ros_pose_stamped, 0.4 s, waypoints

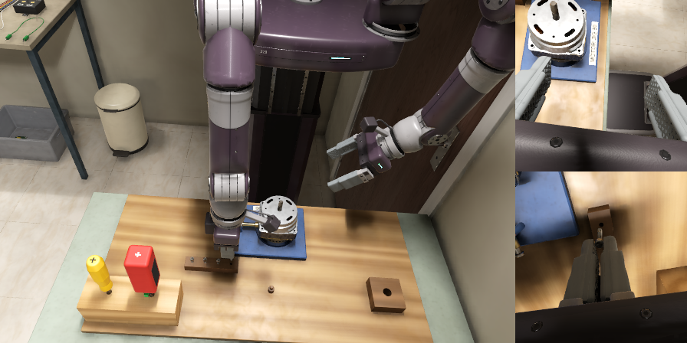R 454 -146 90, 2 0 -100, 100 -2 2, 8. L 290 88 200, -6 -70 -71, -100 9 0, 94. Base. Camera 867 -122 800, -68 4 -73, -2 100 7
right_pose: {position: {x: 0.4535, y: -0.1456, z: 0.0896}, orientation: {x: 0.713, y: 0.701, z: 0.009, w: 0.006}}
right_gripper: {position: 0.0080}
left_pose: {position: {x: 0.2896, y: 0.0880, z: 0.1996}, orientation: {x: 0.624, y: -0.681, z: 0.258, w: 0.283}}
left_gripper: {position: 0.0940}
base: {forward: 0.0000, left: 0.0000, turn_left: 0.000}

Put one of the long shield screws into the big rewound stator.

right_pose: {position: {x: 0.3979, y: -0.1213, z: 0.1428}, orientation: {x: 0.805, y: 0.593, z: 0.005, w: 0.002}}
right_gripper: {position: 0.0000}
left_pose: {position: {x: 0.2895, y: 0.0883, z: 0.1997}, orientation: {x: 0.624, y: -0.681, z: 0.258, w: 0.283}}
base: {forward: 0.0001, left: 0.0001, turn_left: 0.000}
